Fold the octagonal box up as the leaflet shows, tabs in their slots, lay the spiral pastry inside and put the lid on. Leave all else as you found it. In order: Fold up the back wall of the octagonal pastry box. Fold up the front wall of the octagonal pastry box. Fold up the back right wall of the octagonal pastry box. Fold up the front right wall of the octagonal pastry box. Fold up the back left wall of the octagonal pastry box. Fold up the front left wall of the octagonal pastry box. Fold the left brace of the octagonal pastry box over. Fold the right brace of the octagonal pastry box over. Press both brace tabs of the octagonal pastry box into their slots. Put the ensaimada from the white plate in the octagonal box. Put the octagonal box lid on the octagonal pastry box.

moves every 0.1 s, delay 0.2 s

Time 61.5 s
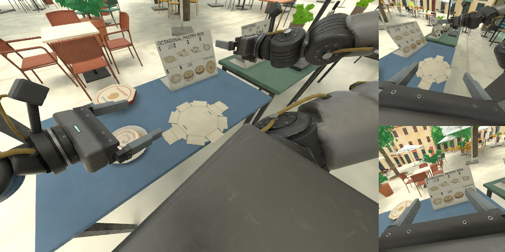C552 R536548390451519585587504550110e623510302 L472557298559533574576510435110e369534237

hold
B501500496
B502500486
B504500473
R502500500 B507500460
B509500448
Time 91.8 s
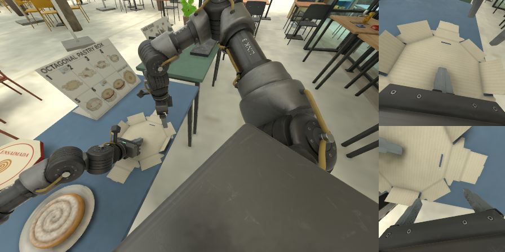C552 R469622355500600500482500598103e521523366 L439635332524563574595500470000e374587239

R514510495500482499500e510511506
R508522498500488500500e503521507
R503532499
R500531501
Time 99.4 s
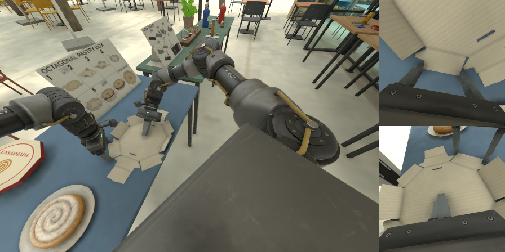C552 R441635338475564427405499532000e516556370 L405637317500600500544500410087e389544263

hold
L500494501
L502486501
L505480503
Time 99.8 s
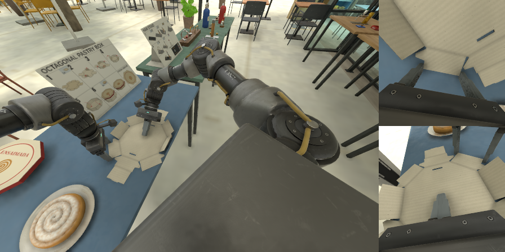C552 R441635338475564427405499532000e516556370 L405637317501600500545500410086e389544263

L508480504
L511483506
L513485507
L514489508
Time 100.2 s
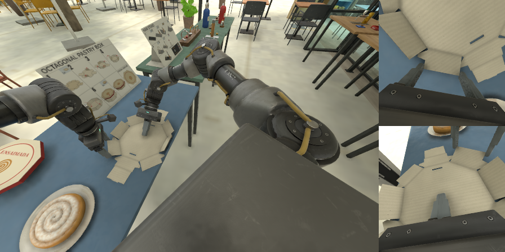C552 R441635338475564427405499532000e516556370 L407630318501600500545500410087e390540263

L513493507
L511496506
L509498505500500500510e508495504
Le506495503
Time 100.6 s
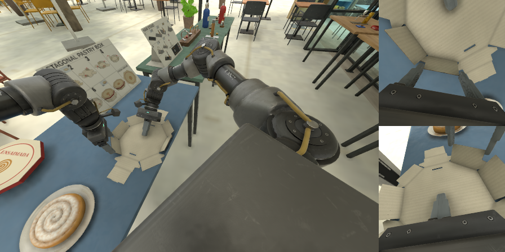C552 R441635338475564427405499532000e516556370 L412625321501600500545500410086e394537265

L502498501
L500493501
L500488500
L505489496
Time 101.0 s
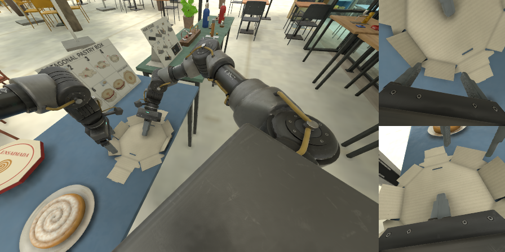C552 R441635338475564427405499532000e516556370 L414624322500600500545500410097e396535266

L511493492500499500506e499490496
L515497489500492500500
L516499488500485500500e499495498
L516500488500481500500e500493498
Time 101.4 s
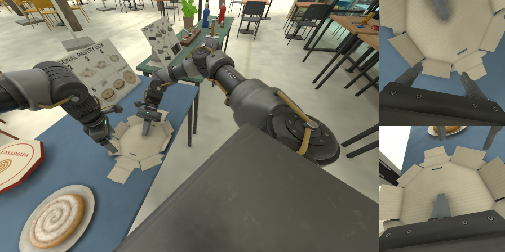C552 R441635338475564427405499532000e516556370 L417620320500600500546500411098e396532265

L516501488500480500500
L517501488499480499500
L517501489499480499500
L517501489500480500500e502496500
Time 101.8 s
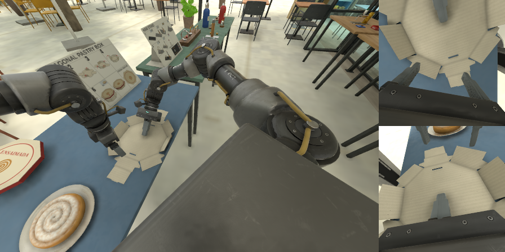C552 R441635338475564427405499532000e516556370 L424620315500600501568500426103e396530264

L517501488500479500500e503493500
L518500489500480500500e503496501
L518500490500480500500
L518501491500480500500
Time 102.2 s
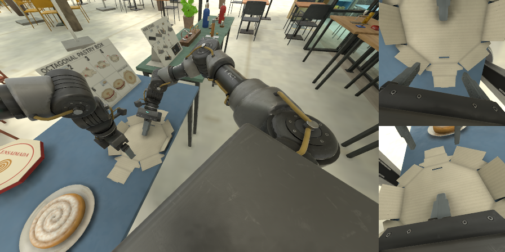C552 R441635338475564427405499532000e516556370 L431621310500600501586500449103e396529264

L518501491499480500500e506500504
L519502492499480499500e510494504
L519501493500480500500
L519501493500480500500
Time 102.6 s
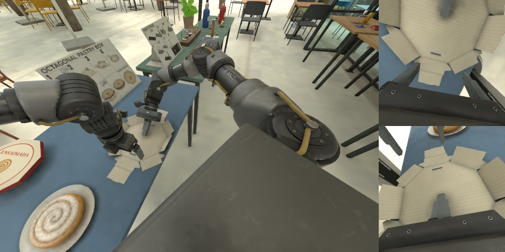C552 R441635338475564427405499532000e516556370 L439621306500600500597500475103e398530266

L519501493500480500500
L519502493500480500500
L519502494500480500500
L519502494500480499500e514495506
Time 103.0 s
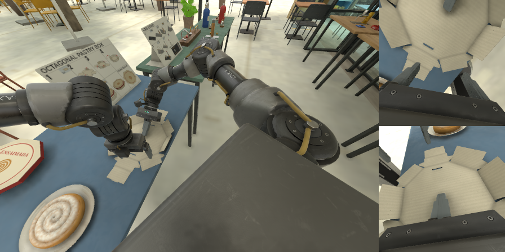C552 R441635338475564427405499532000e516556370 L447621303500600501600500503103e401529268

L519502494499480500500e515492506
L517505494500480500500e513498506
L515510495500481500500
L508521497500488499500
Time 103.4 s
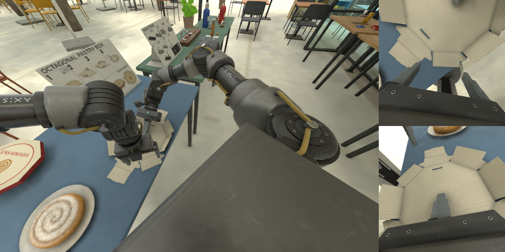C552 R441635338475564427405499532000e516556370 L455622301500600501595500531103e406529270

L503531500
L500531501
L499523501500500500500
L499515500
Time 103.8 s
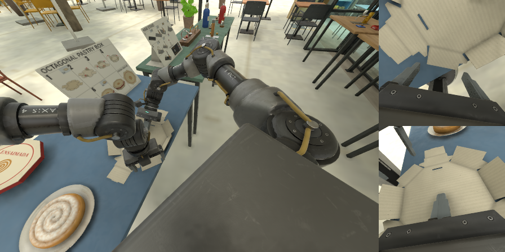C552 R441635338475564427405499532000e516556370 L458631299500600501590499544103e409535273

L500509500
L500505500
L500503500500500500481
hold
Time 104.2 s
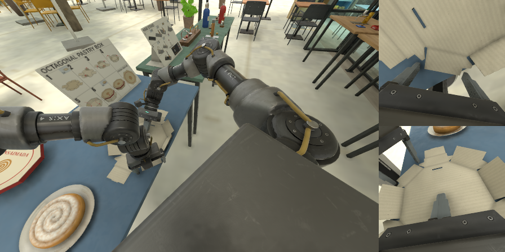C552 R441635338475564427405499532000e516556370 L458637299500600501590499545102e409540275

L500501500
L500501501
hold
hold
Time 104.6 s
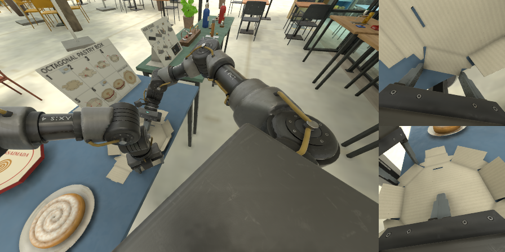C552 R441635338475564427405499532000e516556370 L458637299500600500590500545086e409540275

L500501501500500500496
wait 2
L500493501
L499486502
L498480505
L496480507
L494482511
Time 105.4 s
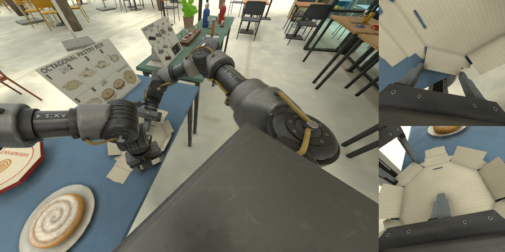C552 R441635338475564427405499532000e516556370 L457633300500600500590500545087e409539274

L493485513
L492488515
L493493514
L494496512
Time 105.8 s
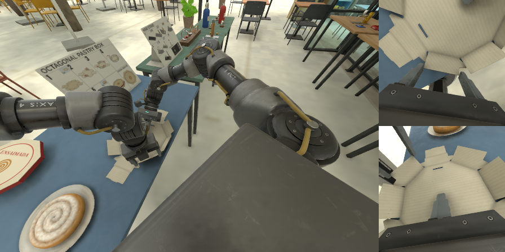C552 R441635338475564427405499532000e516556370 L455627304500600500590500544087e409534273

L495498510501500500510
hold
L498499503
L499493501
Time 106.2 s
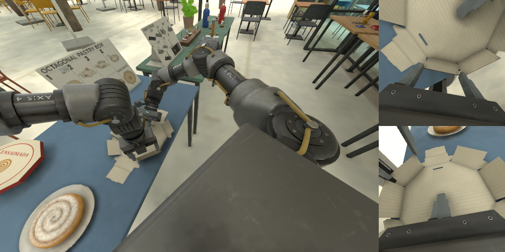C552 R441635338475564427405499532000e516556370 L453625308500600501590500544086e409532273

L499487499
L493488493
L486494487500501500500
L480498483500507500500
